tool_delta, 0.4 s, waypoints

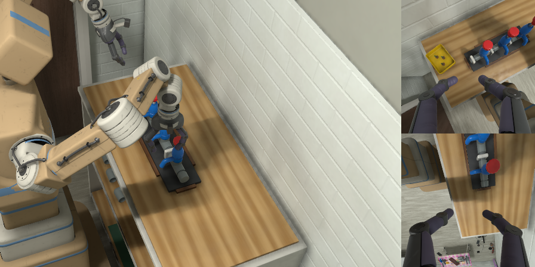R 16 1248 1064, 0 100 0, 98 0 22, 56, tips 0 -36 145, 0 36 146. L -147 1238 1451, 42 91 -1, -2 0 -100, 40, tips 0 28 146, 0 -28 147. Base. Camera 1512, 7 74 67, 100 -10 0

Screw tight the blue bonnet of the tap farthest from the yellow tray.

done
